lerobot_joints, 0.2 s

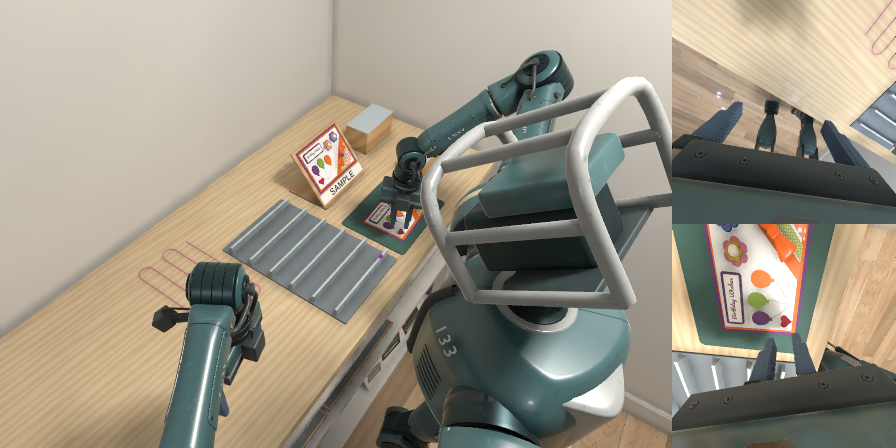R joints 17 117 -52 126 -85 49 -75, 247 -461 51, 0 1 -100, -100 -4 0, 23. L joints 101 35 -83 109 -77 100 -104, 402 110 229, 0 0 -100, 0 -100 0, 110. Torso joints 421. Base. Camera 173 421 920, 18 -68 -71, -96 -29 2
{"right_j1.pos": 16.7, "right_j2.pos": 117.0, "right_j3.pos": -52.0, "right_j4.pos": 125.7, "right_j5.pos": -84.6, "right_j6.pos": 49.1, "right_j7.pos": -74.7, "right_grip.pos": 21, "left_j1.pos": 100.8, "left_j2.pos": 35.1, "left_j3.pos": -82.7, "left_j4.pos": 109.0, "left_j5.pos": -77.1, "left_j6.pos": 99.8, "left_j7.pos": -104.4, "left_grip.pos": 100, "t1.pos": 420.7, "forward.pos": 0.0, "left.pos": 0.0, "turn_left.pos": 0.0}

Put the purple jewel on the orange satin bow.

{"right_j1.pos": 13.7, "right_j2.pos": 112.3, "right_j3.pos": -44.2, "right_j4.pos": 130.9, "right_j5.pos": -90.3, "right_j6.pos": 54.1, "right_j7.pos": -52.6, "right_grip.pos": 21, "left_j1.pos": 100.8, "left_j2.pos": 35.1, "left_j3.pos": -82.7, "left_j4.pos": 108.9, "left_j5.pos": -77.1, "left_j6.pos": 99.7, "left_j7.pos": -104.5, "left_grip.pos": 100, "t1.pos": 420.6, "forward.pos": -0.1, "left.pos": 0.0, "turn_left.pos": 0.0}
